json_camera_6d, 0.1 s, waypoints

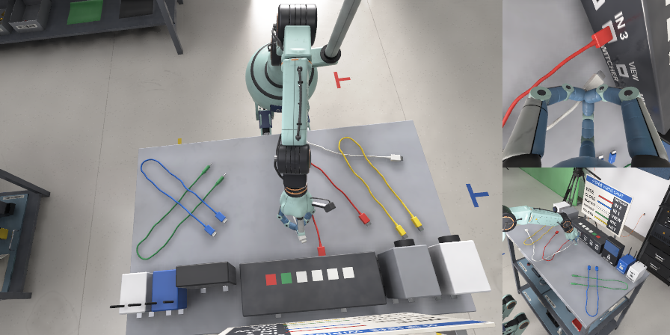R 136 178 894, 13 79 60, -82 43 -39, 1, tips 0 -10 133, 5 2 130, -6 7 133. Base. Camera 948, -7 -39 -92
{"arm": {"position": [0.136, 0.178, 0.894], "rotation": [0.560, 0.439, -0.703, -0.818, 0.425, -0.387], "gripper": 0.001, "thumb": [0.000, -0.010, 0.133], "index": [0.005, 0.002, 0.130], "middle": [-0.006, 0.007, 0.133]}, "base": [0.000, 0.000, 0.000]}

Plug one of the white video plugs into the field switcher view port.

{"arm": {"position": [0.130, 0.193, 0.896], "rotation": [0.522, 0.467, -0.714, -0.848, 0.374, -0.376], "gripper": 0.000, "thumb": [0.000, 0.000, 0.126], "index": [-0.003, -0.001, 0.125], "middle": [0.003, -0.002, 0.124]}, "base": [0.000, 0.000, 0.000]}
